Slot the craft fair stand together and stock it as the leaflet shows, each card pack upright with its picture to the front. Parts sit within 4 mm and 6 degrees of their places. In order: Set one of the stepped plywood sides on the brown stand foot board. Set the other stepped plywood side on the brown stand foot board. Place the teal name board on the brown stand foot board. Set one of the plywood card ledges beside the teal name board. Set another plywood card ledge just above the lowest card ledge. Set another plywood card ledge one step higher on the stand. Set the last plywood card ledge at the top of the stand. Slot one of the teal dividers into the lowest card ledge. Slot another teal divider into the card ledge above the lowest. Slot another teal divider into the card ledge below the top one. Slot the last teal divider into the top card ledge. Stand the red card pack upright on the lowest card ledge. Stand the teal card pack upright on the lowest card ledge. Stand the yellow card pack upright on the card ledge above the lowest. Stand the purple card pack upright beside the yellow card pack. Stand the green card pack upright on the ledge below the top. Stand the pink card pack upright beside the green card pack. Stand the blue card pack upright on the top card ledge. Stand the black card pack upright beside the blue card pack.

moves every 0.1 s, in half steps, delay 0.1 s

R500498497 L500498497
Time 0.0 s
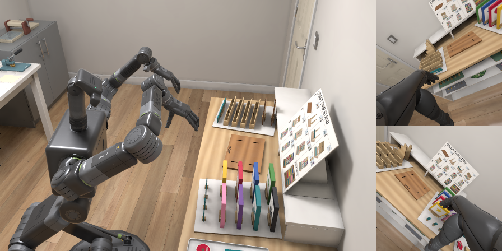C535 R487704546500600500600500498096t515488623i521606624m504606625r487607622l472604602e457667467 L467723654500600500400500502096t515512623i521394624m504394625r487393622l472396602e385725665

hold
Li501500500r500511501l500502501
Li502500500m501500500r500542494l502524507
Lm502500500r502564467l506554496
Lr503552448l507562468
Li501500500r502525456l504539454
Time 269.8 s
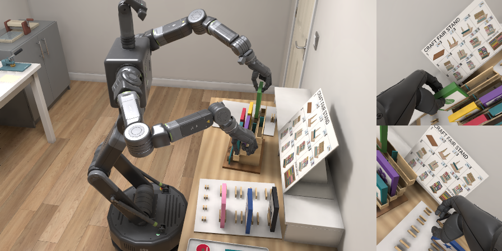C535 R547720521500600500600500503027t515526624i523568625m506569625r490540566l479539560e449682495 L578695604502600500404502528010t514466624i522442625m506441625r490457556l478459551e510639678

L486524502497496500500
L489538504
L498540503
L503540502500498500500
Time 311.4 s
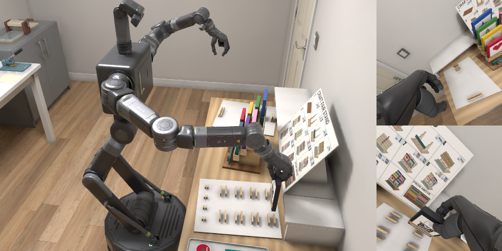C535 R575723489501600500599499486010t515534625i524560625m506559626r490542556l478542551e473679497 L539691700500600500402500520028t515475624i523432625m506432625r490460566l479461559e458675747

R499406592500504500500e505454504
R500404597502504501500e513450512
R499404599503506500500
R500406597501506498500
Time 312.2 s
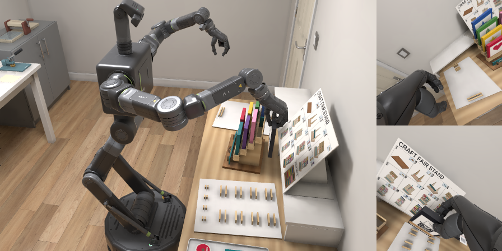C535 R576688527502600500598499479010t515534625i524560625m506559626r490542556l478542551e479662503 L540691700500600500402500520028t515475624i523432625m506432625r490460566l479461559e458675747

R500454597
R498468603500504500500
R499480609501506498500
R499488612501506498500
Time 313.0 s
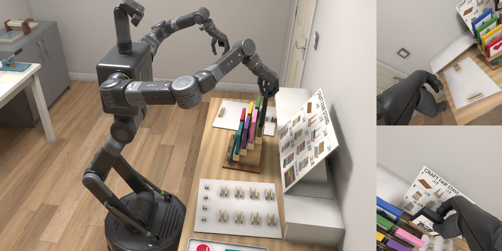C535 R576680568502600500596498472010t515534625i524560625m506559626r490542556l478542551e492653524 L540691701500600500402500520028t515475624i523432625m506432625r490460566l479461559e458674747

R497518508
R497502498
hold
hold
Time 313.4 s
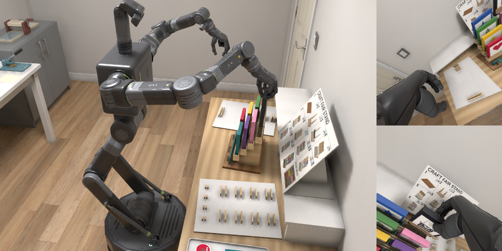C535 R576684570502600500596498472010t515534625i524560625m506559626r490542556l478542551e493654526 L540691700500600500402500520028t515475624i523432625m506432625r490460566l479461559e458674747

R492506504500498500500
R486518505500496500500
R489530502
R494534498500498500500
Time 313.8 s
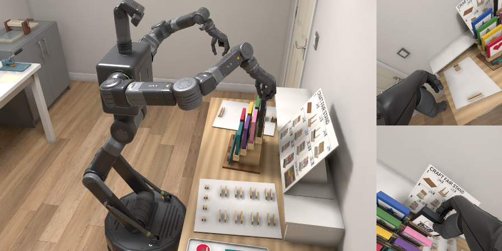C535 R575686571502600500596498473010t515534625i524560625m506559626r490542556l478542551e493655525 L540691701500600500402500520028t515475624i523432625m506432625r490460566l479461559e458674747

R500536497
R502534497
R502532497
R502528497
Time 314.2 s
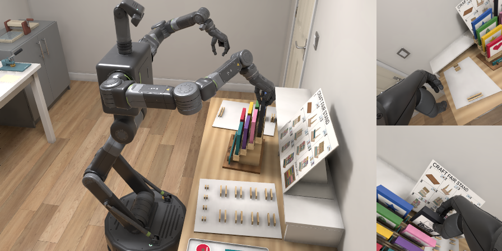C535 R575694571502600500596498474010t515534625i524560625m506559626r490542556l478542551e493659524 L540691700500600500402500520028t515475624i523432625m506432625r490460566l479461559e458674747

R500526497
R497522498
R496512499
hold
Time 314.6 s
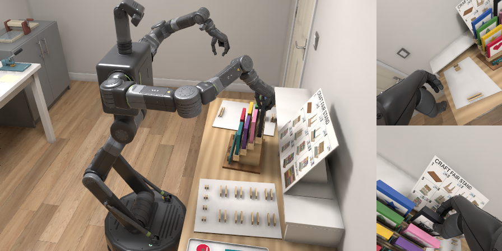C535 R576699571502600500596498474010t515534625i524560625m506559626r490542556l478542551e493663523 L540691700500600500402500520028t515475624i523432625m506432625r490460566l479461559e458674747

hold
R497498498
hold
R497502498
R496508499
R496516499e502502501
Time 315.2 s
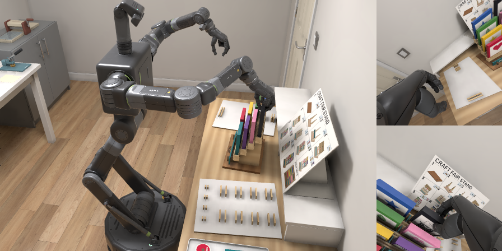C535 R576700571502600500596498474010t515534625i524560625m506559626r490542556l478542551e493663523 L540691700500600500402500520028t515475624i523432625m506432625r490460566l479461559e458674747

R497520498
R497516498500500500500t500510497i499495498m500495498
Rt499500500i500499500m500499500
Rt500499500i500501500m500501500
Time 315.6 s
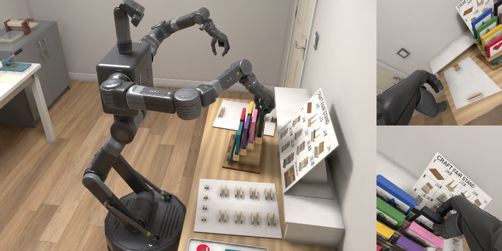C535 R575704571502600500596498474011t515534625i524560625m507559626r490542556l478542551e493664523 L540691700500600500402500520028t515475624i523432625m506432625r490460566l479461559e458675747

Rt500499500i500502500m500502500
Rt500499500i500503500m500502500
Rt500498500i500503500m500503500
Rt500493499i500507500m500507499r500500503l501498502
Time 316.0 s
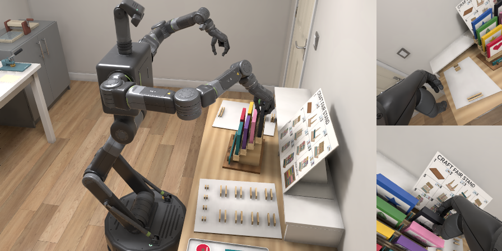C535 R575704571502600500596498474015t515531625i524562625m507562626r490542556l478542551e493664523 L540691700500600500402500520028t515475624i523432625m506432625r490460566l479461559e458675747

Rt500494499i500505500r500499504l500499503
Rr500498508l501498505
Ri500501500l500499503
hold
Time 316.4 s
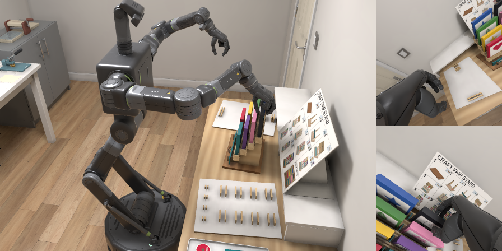C535 R575704571502600500596498474027t515525624i524568625m507568625r490541560l478540554e493664523 L540691700500600500402500520028t515475624i523432625m506432625r490460566l479461559e458675747

Rr500500502l500500502
Rr500500502
hold
Rl501500502
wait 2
Rl500499501
R497498498
hold
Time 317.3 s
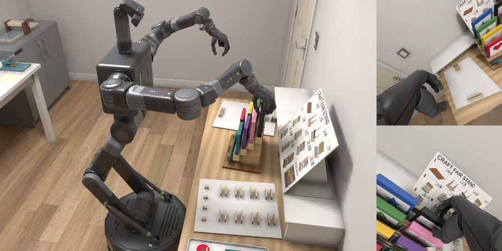C535 R575704571502600500596498474028t515525624i524568625m507569625r490540566l478539560e493664523 L540691700500600500402500520028t515475624i523432625m506432625r490460566l479461559e458675747

hold
R497480498
R495458496
R485438494500500500500
R467436488
R441448476
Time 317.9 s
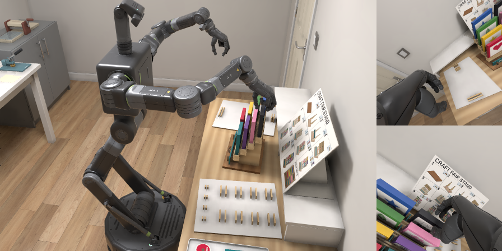C535 R575698571502600500597498474028t515525624i524568625m507569625r490540566l478539560e492662522 L540691700500600500402500520028t515475624i523432625m506432625r490460566l479461559e458675747

R418466466e459482437
R401484459e451488429
R395494460500500503500e445496427
R394500459e442504430
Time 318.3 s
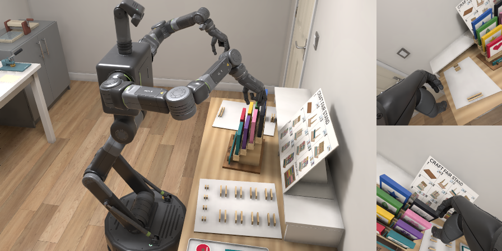C535 R561690565502600500596498474028t515525624i524568625m507569625r490540566l478539560e485658511 L539691700500600500402500520028t515475624i523432625m506432625r490460566l479461559e458674747

R397500461e440502436
R401504462500500503500
R407512464
R433526473
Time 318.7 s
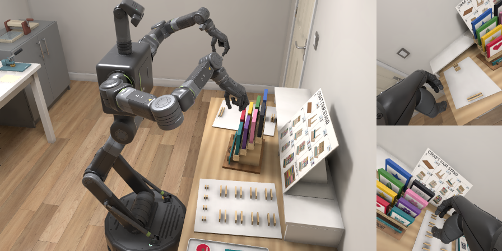C535 R541690557501600500596498474028t515525624i524568625m507569625r490540566l478539560e473658498 L539691700500600500402500520028t515475624i523432625m506432625r490460566l479461559e458675747

R462536484500500503500
R486528495
hold
hold
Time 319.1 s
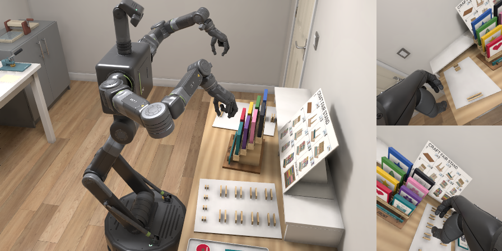C535 R531696553500600500597500474028t515525624i524568625m507569625r490540566l478539560e467662492 L539691700500600500402500520028t515475624i523432625m506432625r490460566l479461559e458675747

hold
hold
hold
hold
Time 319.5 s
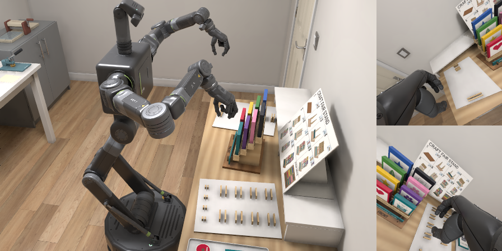C535 R531696554500600500596500474028t515525624i524568625m507569625r490540566l478539560e468662492 L539691701500600500402500520028t515475624i523432625m506432625r490460566l479461559e458675748

hold
hold
hold
hold
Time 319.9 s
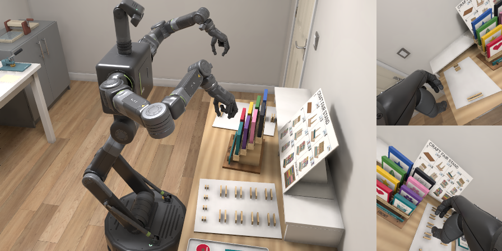C535 R531696554500600500596500474028t515525624i524568625m507569625r490540566l478539560e468662492 L539691701500600500402500520028t515475624i523432625m506432625r490460566l479461559e458675747

hold
hold
hold
hold
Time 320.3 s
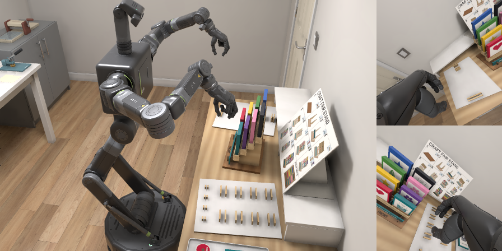C535 R531696554500600500596500474028t515525624i524568625m507569625r490540566l478539560e468662492 L539691701500600500402500520028t515475624i523432625m506432625r490460566l479461559e458675747

done
